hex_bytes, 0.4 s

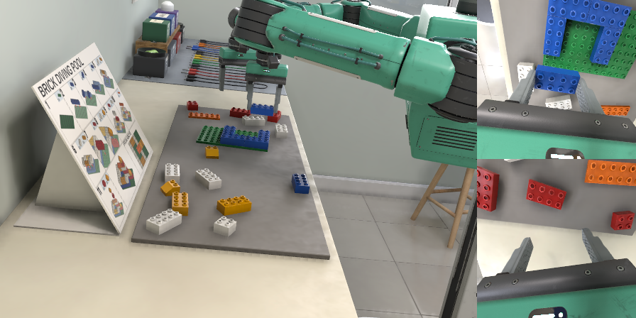R 34 434 1721, 0 100 0, -96 0 -30, 78. L 112 425 1493, 1 100 -1, -99 1 10, 62. Base. Camera 523, 4 37 93, 99 -10 0

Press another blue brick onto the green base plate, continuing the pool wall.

8038047FF8008008004957C9808A3B7F08057E5851800800800
